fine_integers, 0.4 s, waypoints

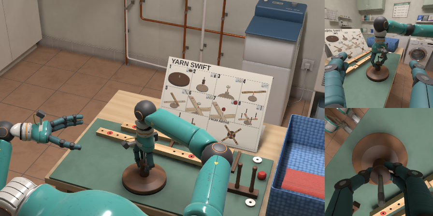R 519 66 76, -1 1 -100, 68 73 0, 18, tips 0 -17 144, 12 18 146, -12 18 146. L 429 267 231, 43 -90 -7, -90 -43 0, 126, tips 0 75 145, 12 -74 147, -12 -74 147. Base. Camera -694 -413 1225, 78 27 -57, 34 -94 2
51910,6604,7633,-11411,-29186,-69,1823,0,-1725,14446,1151,1814,14607,-1152,1802,14619,42885,26653,23113,15915,-10032,14828,12610,0,7515,14544,1152,-7409,14653,-1151,-7409,14653,0,0,0

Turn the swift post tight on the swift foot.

51827,6773,7731,-22684,-21517,35,368,0,959,12953,1151,-593,13614,-1151,-607,13618,42865,26669,23112,15913,-10032,14829,12610,0,7515,14544,1151,-7409,14653,-1151,-7409,14653,-12,-46,1
